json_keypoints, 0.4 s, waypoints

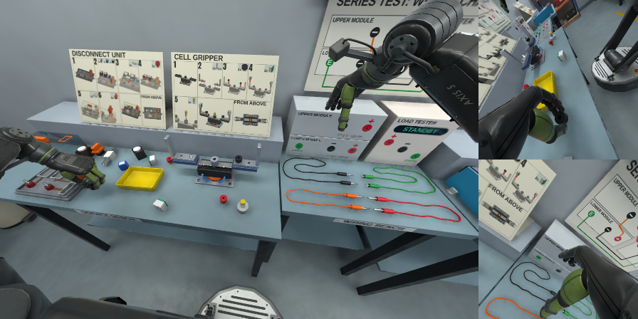R 555 -198 303, 0 0 -100, 100 0 0, 96, tips 15 -12 123, 21 106 124, 4 106 125, -13 107 122, -28 104 102. L 378 599 54, -1 1 -100, -25 97 1, 19, tips 15 -29 124, 24 -63 125, 6 -64 125, -10 -42 56, -22 -42 51. Base. Camera 104 14 530, 71 10 -70, 15 -99 0
{"right": {"points": [555.1, -198.0, 422.6, 496.8, -198.2, 302.8, 612.8, -198.1, 302.5], "thumb": [15.0, -11.9, 123.1], "index": [21.1, 105.6, 124.2], "middle": [3.9, 106.2, 125.3], "ring": [-12.5, 106.7, 121.6], "little": [-28.2, 104.3, 102.2]}, "left": {"points": [378.8, 598.3, 174.4, 372.8, 617.9, 54.6, 382.7, 580.1, 54.3], "thumb": [14.9, -29.5, 124.0], "index": [24.1, -63.5, 125.0], "middle": [5.7, -63.6, 124.9], "ring": [-10.3, -42.4, 55.9], "little": [-21.9, -41.8, 50.8]}, "base": [0.0, 0.0, 0.000]}

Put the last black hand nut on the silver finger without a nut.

{"right": {"points": [555.1, -198.2, 422.7, 496.8, -198.2, 302.8, 612.8, -198.1, 302.5]}, "left": {"points": [387.6, 578.8, 222.0, 382.9, 590.4, 102.1, 391.7, 568.0, 102.0], "thumb": [16.8, -47.7, 118.6], "index": [22.4, -53.9, 122.1], "middle": [5.5, -54.1, 121.7], "ring": [-10.6, -42.6, 55.6], "little": [-21.4, -41.8, 50.7]}, "base": [-0.2, 0.0, 0.000]}
